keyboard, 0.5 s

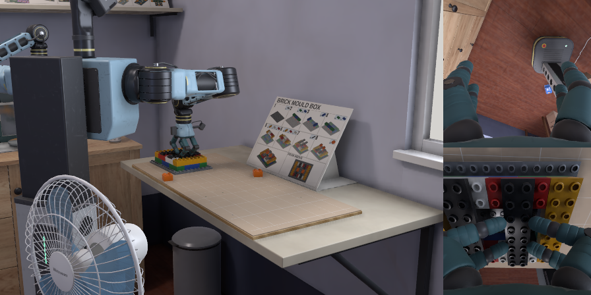R -145 458 1897, 0 100 0, 54 0 -84, 23, tips 19 -19 108, 19 20 108, -19 20 108, -19 -19 108. L -681 213 1932, 0 100 0, 90 0 -44, 112, tips 19 66 131, 19 -66 131, -19 -66 131, -19 66 131. Base. Camera 510, 0 22 98, 100 1 0

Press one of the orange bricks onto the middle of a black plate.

R> a2 r34 s6 z16 thumb 0 -6 5 index 0 5 5 middle 0 5 5 ring 0 -5 5 L> s1
